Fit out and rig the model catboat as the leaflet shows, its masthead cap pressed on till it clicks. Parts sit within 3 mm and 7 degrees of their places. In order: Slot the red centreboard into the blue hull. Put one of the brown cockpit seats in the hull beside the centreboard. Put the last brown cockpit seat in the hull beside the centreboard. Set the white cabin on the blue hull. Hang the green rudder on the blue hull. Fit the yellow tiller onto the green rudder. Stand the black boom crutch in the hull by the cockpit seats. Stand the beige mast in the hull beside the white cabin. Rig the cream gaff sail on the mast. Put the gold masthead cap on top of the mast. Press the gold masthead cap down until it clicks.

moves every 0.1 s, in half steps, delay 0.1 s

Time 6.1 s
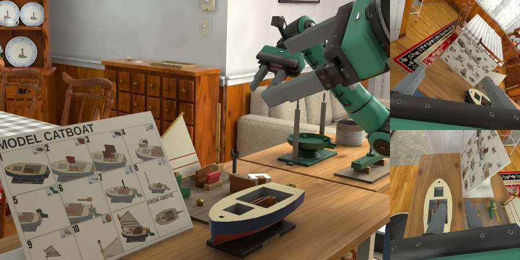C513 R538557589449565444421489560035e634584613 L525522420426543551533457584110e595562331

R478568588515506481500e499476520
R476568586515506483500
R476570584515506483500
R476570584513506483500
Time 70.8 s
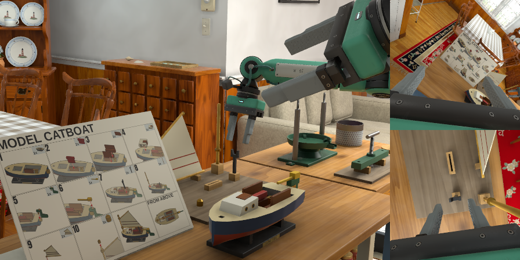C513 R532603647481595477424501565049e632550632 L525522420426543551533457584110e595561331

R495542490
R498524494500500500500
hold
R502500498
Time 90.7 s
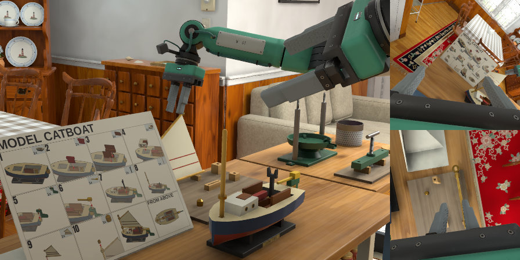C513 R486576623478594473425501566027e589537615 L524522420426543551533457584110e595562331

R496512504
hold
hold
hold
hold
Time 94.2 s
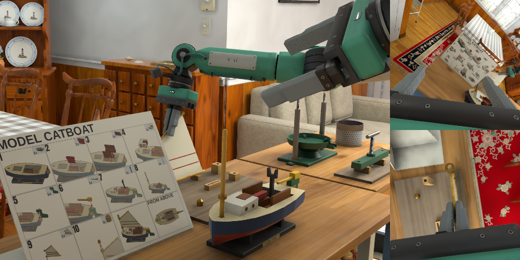C513 R482591621479594474424501565005e584541610 L525522420426543551533457584110e595562331

R504452500
R502430500
R502420500
R504414498
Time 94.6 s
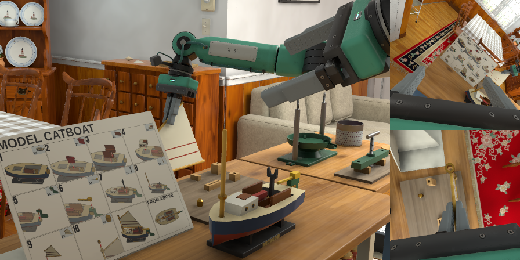C513 R482579622479594474424501565005e584536611 L525522420426543551533457584110e595562331

R504414498
R502416500
R502414500
R505408492
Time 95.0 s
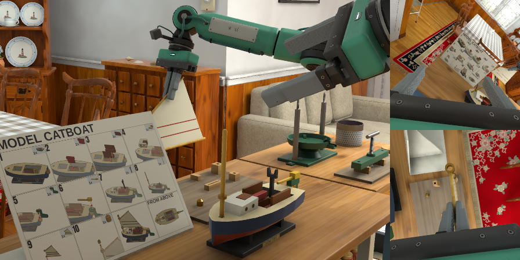C513 R482564622479594474424501565005e583530611 L525522420426543551533457584110e595562331

R513402481
R523406462
R534414445
R541424431e521498516
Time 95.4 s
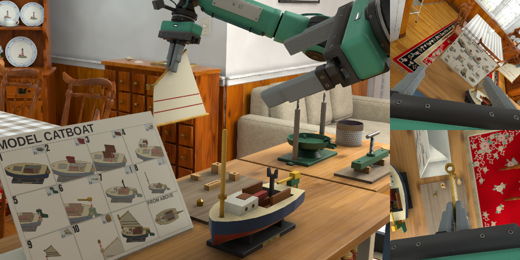C513 R485544616479594474424500565005e583522613 L524522420426543551533457584110e595562331

R546434420e515506513
R550448414498500500500
R551454410
R553462410e519496515
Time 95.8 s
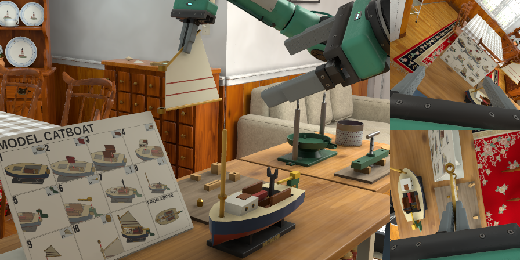C513 R495530597478594475424500565005e589523618 L524522420426543551533457584110e595562331

R555466406e519486515
R557472405e515490511
R557474403e511486509
R557480401e508480505
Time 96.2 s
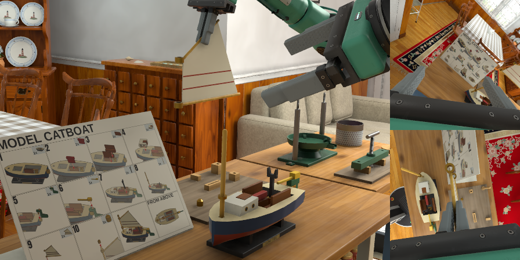C513 R505525580478594474424500565005e592521620 L525522420426543551533457584110e595562331

R557484401e500484500
R559490401
R557494405
R552496412
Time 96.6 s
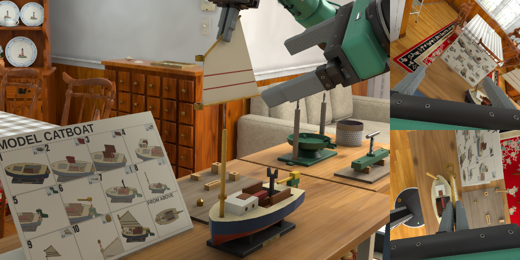C513 R516522560478594475424500565005e594518621 L525522420426543551533457584110e595561331

R544500424
R532508445
R522514466
R511510485
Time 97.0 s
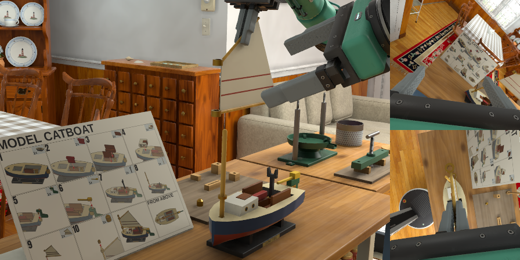C513 R524523546478594474424500565005e591518619 L525522420426543551533457584110e595561331

hold
hold
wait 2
R504500502
hold
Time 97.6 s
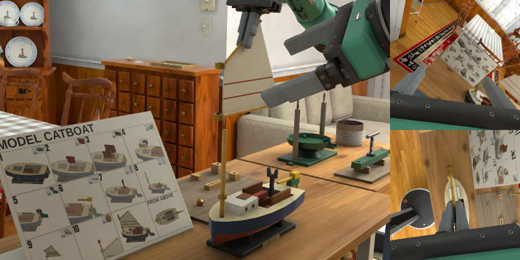C513 R525524545478594474424500565005e591519619 L525522420426543551533457584110e595561331

hold
hold
R509502491
R515506483
R518508479
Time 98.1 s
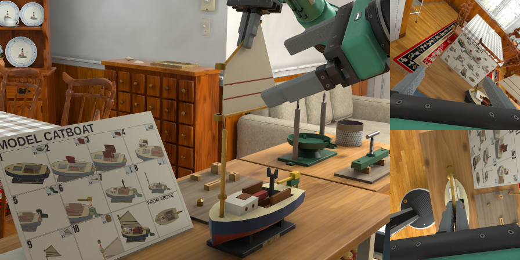C513 R526525544478594474424500565005e591519619 L524522420426543551533457584110e595561331

R519508481
R513508487500498500500
R506508498
R502514502
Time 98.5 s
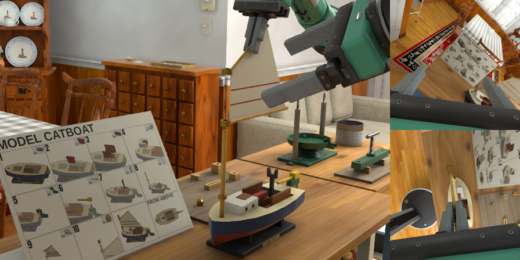C513 R528526540478594474424500565005e590520619 L525522420426543551533457584110e595561331

R502522502
R502536502
R502550502
R502564500
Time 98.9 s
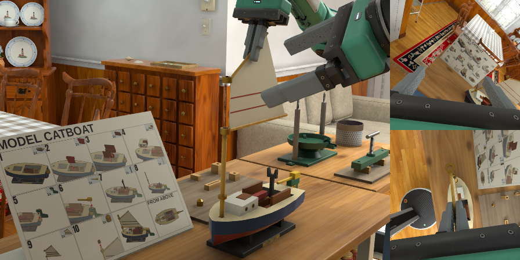C513 R528533540478594474423500564005e592524620 L524522420426543551533457584110e595561331

R504576502
R504572502
R502558502
R502542500
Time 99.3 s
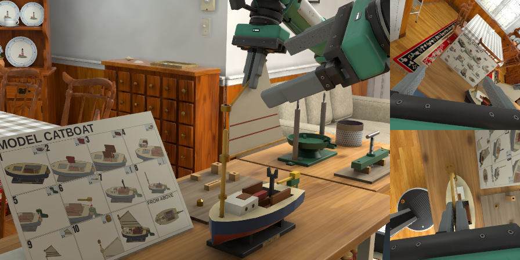C513 R528547541478594474423500564005e595530621 L524522420426543551533457584110e595561331

R502532500
R502526502
R504524502
R504526502
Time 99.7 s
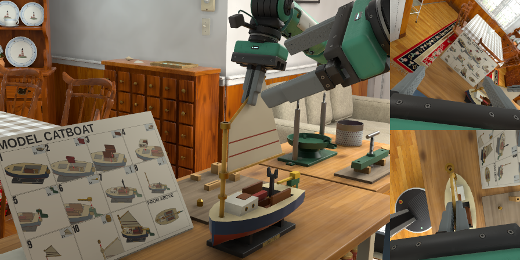C513 R528555540478594474423500564005e597534622 L524522420426543551533457584110e595561331

R502528502
R502528500
R502524500
R502514500
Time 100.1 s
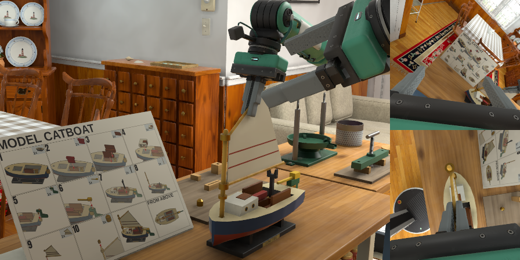C513 R528560541478594474423500564005e598536622 L525522420426543551533457584110e595561331

R502504502
hold
hold
R504504500
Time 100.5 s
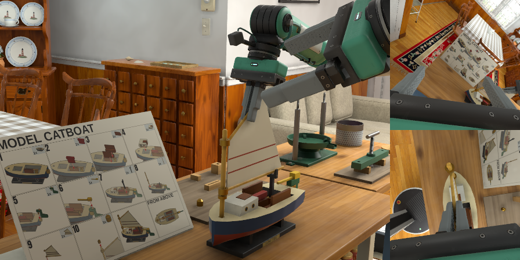C513 R528563541478594474423500564005e598537622 L524522420426543551533457584110e595561331

R502508500500500500515
R502506500
hold
hold
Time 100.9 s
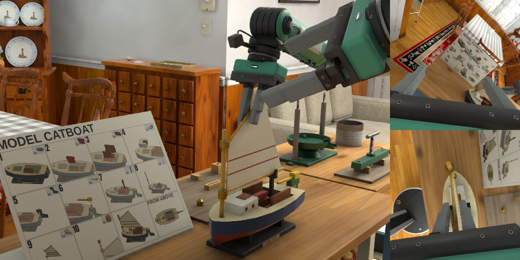C513 R528564541478594474423500564020e599538622 L525522420426543551533457584110e595561331

R504496502
R506480506e500488502
R509458509500502502500e502476506
R513434515500508502500
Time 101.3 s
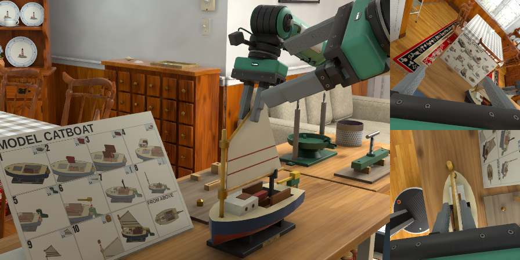C513 R528561541478594474423500564020e599537623 L524522420426543551533457584110e595561331

R514422523498514500505
R509424533498518500500
R499442544498522502507
R490472555498524502500
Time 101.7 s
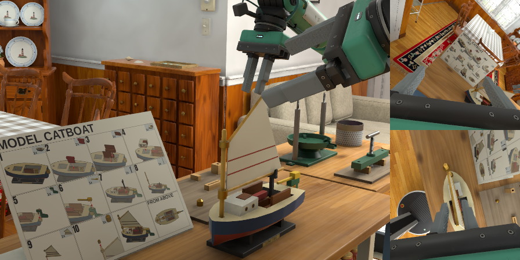C513 R530545548474594476432500574030e602529625 L525522420426543551533457584110e595562331

R483506563498526502505
R475538572496530502500
R469560574496534504504
R469576572498534504500
